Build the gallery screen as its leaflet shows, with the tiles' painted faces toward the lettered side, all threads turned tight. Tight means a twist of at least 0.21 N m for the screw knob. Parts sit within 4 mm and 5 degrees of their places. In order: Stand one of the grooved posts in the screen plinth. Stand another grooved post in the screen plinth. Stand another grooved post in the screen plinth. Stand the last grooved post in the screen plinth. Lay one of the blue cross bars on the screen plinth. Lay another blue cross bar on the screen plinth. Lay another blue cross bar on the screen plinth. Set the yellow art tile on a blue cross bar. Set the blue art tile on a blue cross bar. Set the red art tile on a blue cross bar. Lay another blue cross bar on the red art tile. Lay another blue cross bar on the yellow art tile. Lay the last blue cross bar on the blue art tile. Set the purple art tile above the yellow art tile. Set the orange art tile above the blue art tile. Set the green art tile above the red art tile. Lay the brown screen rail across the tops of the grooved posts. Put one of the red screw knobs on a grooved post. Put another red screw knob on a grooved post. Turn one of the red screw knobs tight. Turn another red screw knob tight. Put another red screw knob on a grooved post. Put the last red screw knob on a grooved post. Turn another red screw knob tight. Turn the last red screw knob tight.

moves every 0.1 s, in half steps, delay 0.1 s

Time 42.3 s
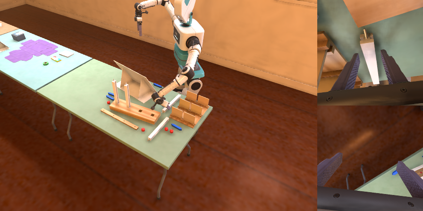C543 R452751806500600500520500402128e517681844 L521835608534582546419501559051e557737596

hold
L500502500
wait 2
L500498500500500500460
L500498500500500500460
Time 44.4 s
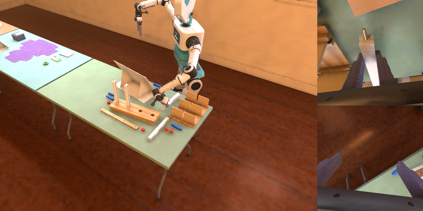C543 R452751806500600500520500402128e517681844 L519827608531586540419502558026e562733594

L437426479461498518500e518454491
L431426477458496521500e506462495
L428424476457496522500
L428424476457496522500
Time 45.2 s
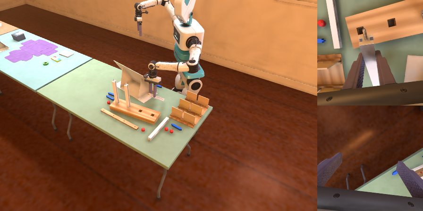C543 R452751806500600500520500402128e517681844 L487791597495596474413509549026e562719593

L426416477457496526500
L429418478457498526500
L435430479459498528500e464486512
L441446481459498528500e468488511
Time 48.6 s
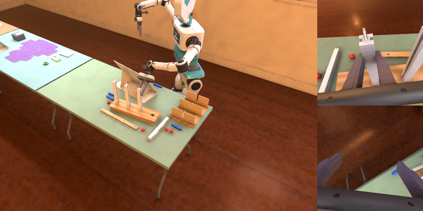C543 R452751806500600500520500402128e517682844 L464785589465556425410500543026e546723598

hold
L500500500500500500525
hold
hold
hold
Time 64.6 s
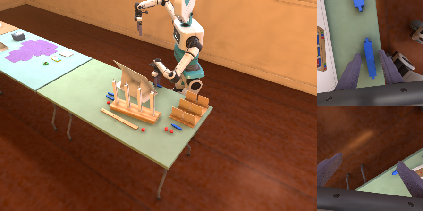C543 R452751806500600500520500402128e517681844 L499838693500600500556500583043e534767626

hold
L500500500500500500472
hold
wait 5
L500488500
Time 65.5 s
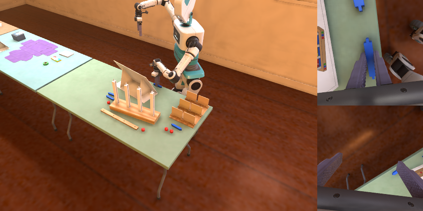C543 R452751806500600500520500402128e517681844 L499838693500600500556500583017e533767626

L500472500e499498498
L500446500
L500422500
L500406500
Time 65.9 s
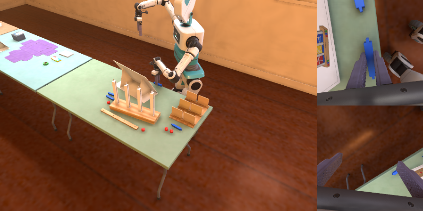C543 R452751806500600500520500402128e517681844 L499832693500600500556500583017e533765626

L500400500e462442488
L500396500e451414484
L500394500e452404486
L502396499e460404490
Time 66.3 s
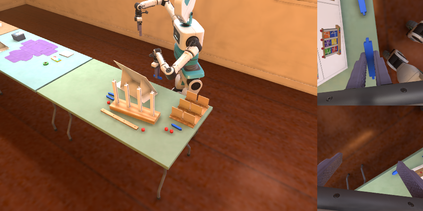C543 R452751806500600500520500402128e517681844 L499810693499600500556500583017e525753623

L502396499e470408493
L500394500e476406495
L500394500e482398499
L500396500e488402501
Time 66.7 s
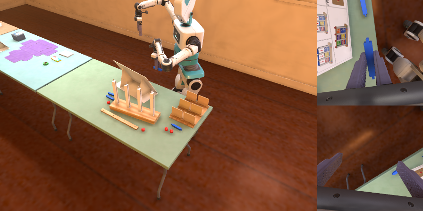C543 R452751806500600500520500402128e517681844 L499783693500600500556500583017e517726621

L500396500e498400501
L500396500e502410506
L500396500e509414506
L500400500e513418508
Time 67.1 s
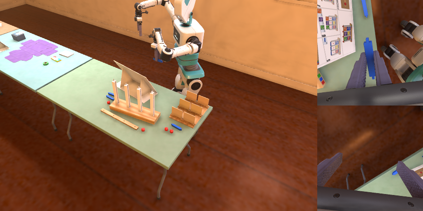C543 R452751806500600500520500402128e517681844 L499760693500600500556500583017e518705622

L500406500e517420510
L500430500e514442509
L500458500e508470507
L498482501
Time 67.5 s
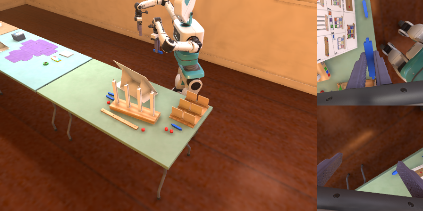C543 R453751807500600500520500402128e517681844 L499742693500600500556500583017e521693623

hold
L500500500
hold
hold
L499500498500498500500
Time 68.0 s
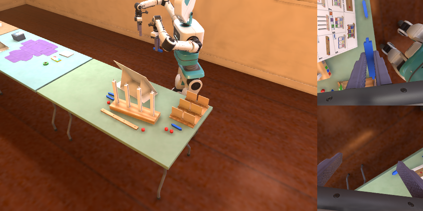C543 R452751806500600500520500402128e517681844 L499740693500600500556500583017e521692624

L498500497500496500500
L495500496500490500500
L492500496500484500500
L491498494500480500500
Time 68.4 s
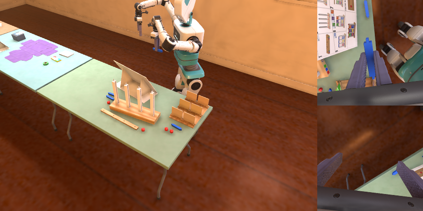C543 R452751806500600500520500402128e517681844 L499740692500600500552500586017e521692623

L490498493500474500500
L488498491500470500500
L484498489500466500500
L481498487500460500500
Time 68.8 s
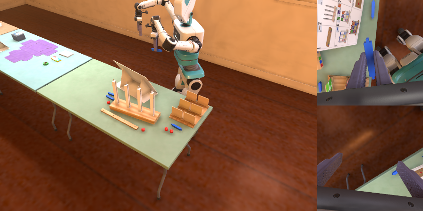C543 R452751806500600500520500402128e517681844 L496740691500600500533500595017e521692623

L481498484498454501500
L480498483498450501500
L479496481500446500500
L476496478500442500500
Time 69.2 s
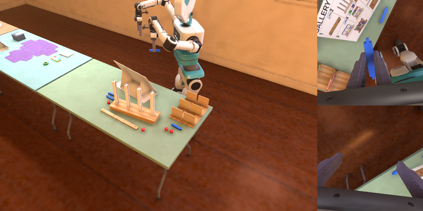C543 R452751807500600500520500402128e517681844 L492740687500600500497500600017e523691622

L474496475500438500500
L473496473500432500500
L473496470498428501500
L471496467498426501500
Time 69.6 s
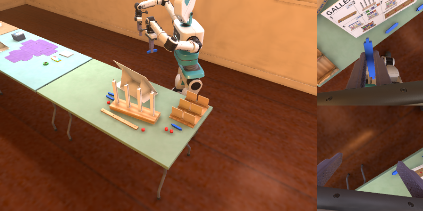C543 R452751806500600500520500402128e517681844 L486739681501600500449500586017e524691620

L471496464498424501500
L472496461501420502500e514490492
L472496459501416502500e516488491
L472494456500414500500e512490493
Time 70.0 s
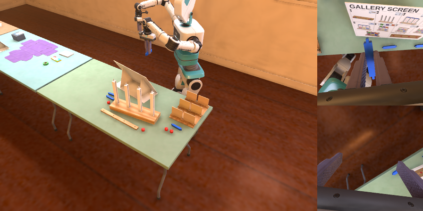C543 R452751806500600500520500402128e517681844 L479738672500600501406500534017e528689618

L474494455498412501500
L474494452498410501500
L475494449500408500500
L475494446500406500500
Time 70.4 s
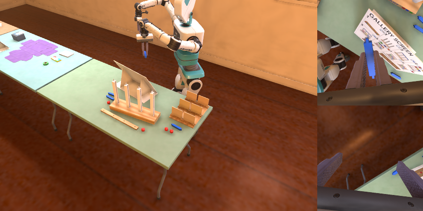C543 R452751807500600500520500402128e517681844 L473737663500600500403500475017e530688617

L478494444500406500500e514492492
L482492441500406500500e515488494
L483492440498404501500e511492494
L485492439498404501500e512494493
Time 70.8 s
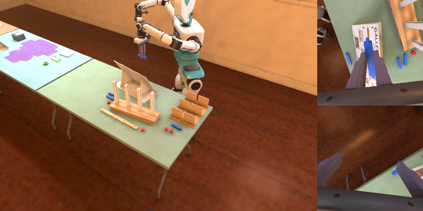C543 R452751806500600500520500402128e517681844 L468735648500600500452500412017e533686615

L487492438500404500500e512494493
L490492436500406500500e511494494
L493492436498406501500e511494494
L495492436498406501500e511496494
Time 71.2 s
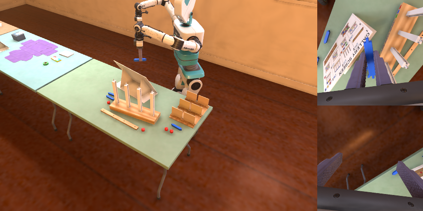C543 R452751806500600500520500402128e517681844 L466733636500600500514500401017e535685614

L498490437500408500500e511496494
L501492437500410500500e509494496
L502492439500412500500e509496496
L503492440498416501500e509496496
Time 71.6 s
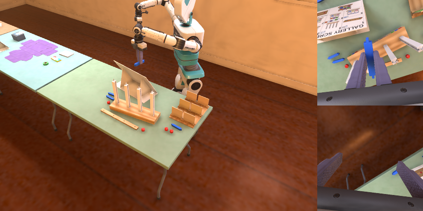C543 R452751806500600500520500402128e517681844 L466731620500600500580500440017e538684612

L507492442498418501500e508496494
L508492444500420500500e508496497
L510490446500422500500e506496498
L512490449498426501500e506496495
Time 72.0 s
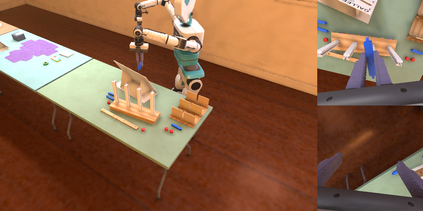C543 R452751806500600500520500402128e517681844 L468730609500600500600500490017e539684611

L513492451498430501500e508498494
L513494453500434500500e503498498
L514494458500440500500e503498498
L512494462500444500500e502498499
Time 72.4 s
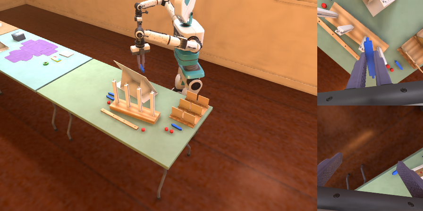C543 R452751806500600500520500402128e517681844 L470728599500600500591500542017e541683611

L513494463500448500500e502498499
L513494468499452498500e503496500
L513494471497456500500e502496499
L511496474498462501500e503500498
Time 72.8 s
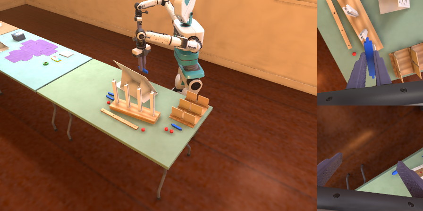C543 R452751806500600500520500402128e517681844 L474726590500600500565500576017e542683610

L509496478500468500500e503500500
L509496481500474500500
L507498485500480500500
L504498489500484500500
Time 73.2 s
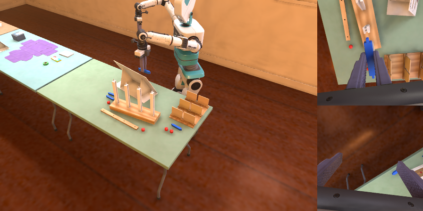C543 R452751806500600500520500402128e517681844 L475726586500600500547500588017e542683610

L504500495500490500500
L502500499
hold
L500500500500500500500
hold
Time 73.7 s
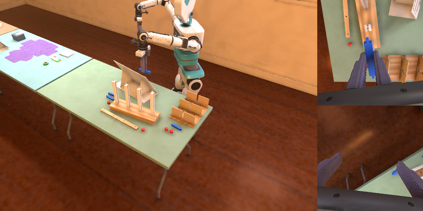C543 R452751806500600500520500402128e517681844 L476726585500600500543500590017e543683610

hold
L500508500
L500522500
L500542500
L500560500
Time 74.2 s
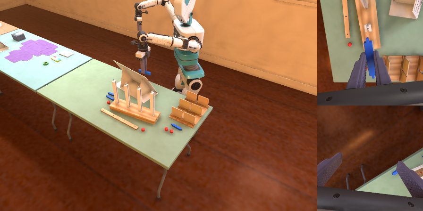C543 R452751807500600500520500402128e517681844 L476729585500600500543500590017e543684609

L499576498
L500586500e521526477
L500590500
L500586500
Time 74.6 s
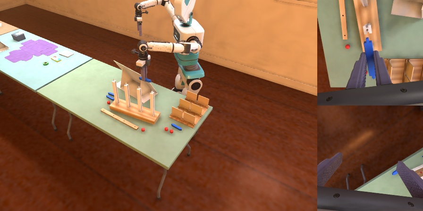C543 R452751806500600500520500402128e517681844 L476749585500600500543500590017e548691603

L502578499
L500566500502498499500
L500546500e501528492
L500528500500500500500
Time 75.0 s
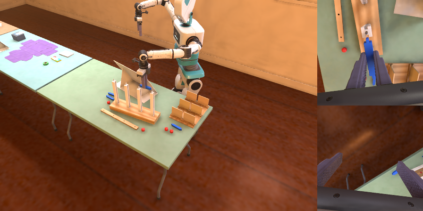C543 R452751806500600500520500402128e517681844 L476764585501600500542499591017e549698600

hold
L500502500
hold
hold
L500508500
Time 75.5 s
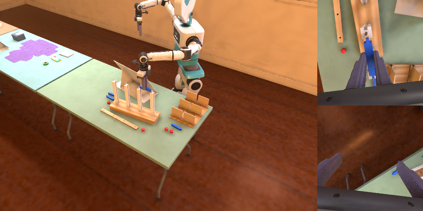C543 R452751807500600500520500402128e517681844 L476765585501600500542500591017e549699600

L500518500
L500534500498500501500
L500550500
L500572500497500502500
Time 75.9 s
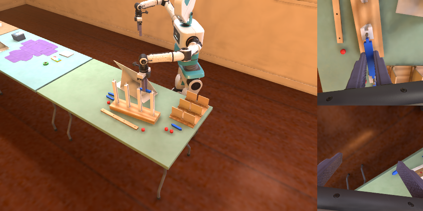C543 R452751807500600500520500402128e517681844 L476771585500600499543500591017e550700599

L499588498495500504500e502524493
L499596498494500502500
L498596501495500504500e498538494
L501596502495500504500e498544494
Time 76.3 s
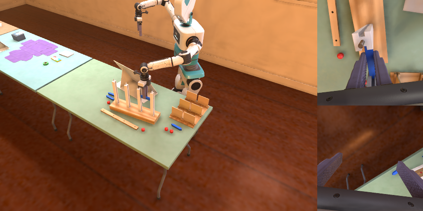C543 R452751807500600500520500402128e517681844 L476793585499600495542505590017e549709598

L500596500495500504500e492538499
L500596500495500504500e487534502
L500596500e482534506
L500590500
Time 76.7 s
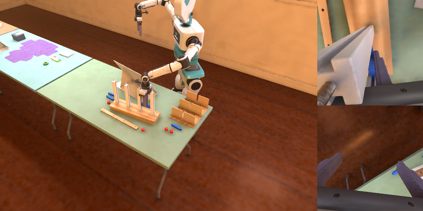C543 R452751807500600500520500402128e517681844 L476815585497600492542508590017e546717598

L500578500
L500552500
L501528502
hold
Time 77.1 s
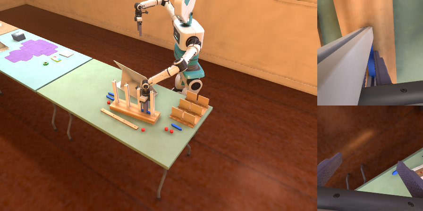C543 R452751806500600500520500402128e517681844 L476827585497600492542508590017e543722600

L501504502
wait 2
R500484500500500500460 L501504502500500500515
R500464500500500500460 L500502503
R499436498500500500460 L501492502
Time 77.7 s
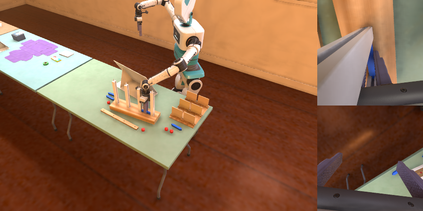C543 R453749807500600500520500402128e518680844 L476827585497600491542509590018e542723600

R496416498498504501500 L500476500
R488416497488516504460 L499448498
R478428494476528508460 L500424500e521464492
R464444492466542511462 L500404500502500499500e526456491
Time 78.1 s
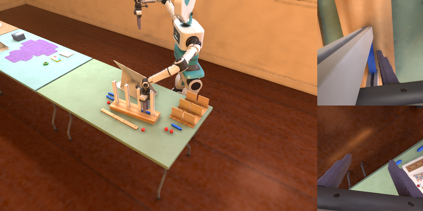C543 R451734806498600496515496401080e519676842 L476821585497600492542509590032e544720599

R454454489458552514500 L500394500503500498500e522458493
R450456492453556514500 L500392500505500496500e518462497
R449454498451558514500 L500392500505500496500e512468499
R448448506448556511500 L500392500505500496500e507466502
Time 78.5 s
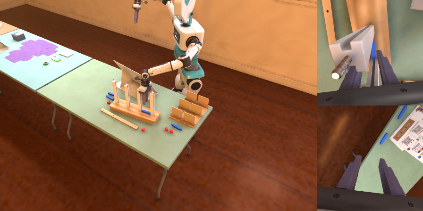C543 R442722804482594469481466408042e523680846 L476799585498600494543507590032e549711597

R446440515447554509500 L501392502505500496500e504464505
R448436521446552508500 L502396506505502496500e502468506
R449434525445550506500 L507402512505508496500e505468506
R451434534444550504500 L519416529505518496500
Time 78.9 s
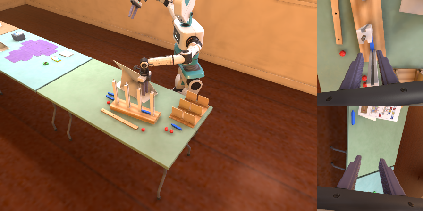C543 R430710807459574447452433444042e527688853 L476775585499600498543503590032e551704598

R453436547441548501500 L532430546503526498500
R456436555438544501500 L546446566502538499500
R459436562438542501500 L551456576500544500500
R461440568437542499500 L550464575502544499500
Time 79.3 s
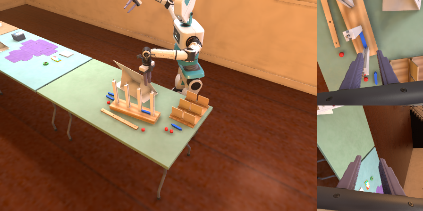C543 R420695817437547439441419498042e530696857 L483759595500600500561500580032e557700596

R462444573436540497500 L543472565502538499500
R465452581434536499500 L530480547502526499500
R471462589432534498500 L519490529502516499500
R474468593430532497500 L508496514502508499500
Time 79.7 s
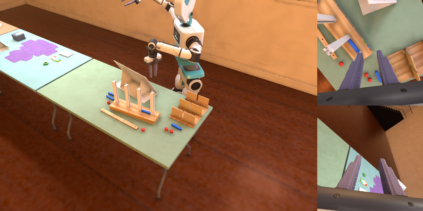C543 R412683833419519444448433553042e532704860 L492752609500600499580501560032e564700595

R477472597430530497500
R477482597430528497500
R478496598430528497500
R481510599429524498500
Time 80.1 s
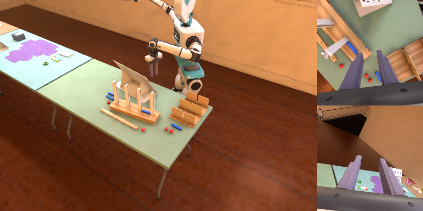C543 R407677855408495460463474589042e533713862 L493751611500600500582500557032e565700595

R482520597429522498500
R482528597428522496500
R483536595426520497500
R481552586426518497500e504512499
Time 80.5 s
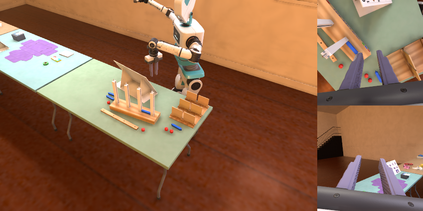C543 R403681876403482484479527594042e533721862 L493751611500600500582500557032e565700595

R481566576429518498500e501506502
R482568563434516499500
R485566553442514498500
R484564546444512499500
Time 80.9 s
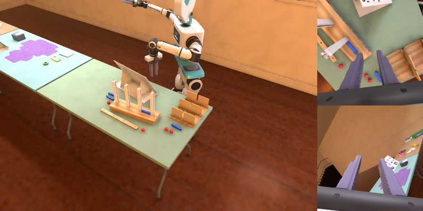C543 R399694893402481507491573568042e533723862 L493752611500600500582500557032e565700595

R483574537443512497500
R481582531442512496500
R477604522436512495500
R474618512430514497500
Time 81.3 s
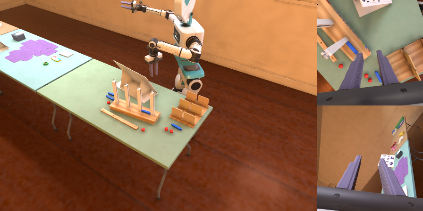C543 R395710902403489522497595531042e531724861 L493752611500600500582500557032e565700595

R472628499429514495500
R473628490431514494500
R474622472434514491500
R477618455438514491500
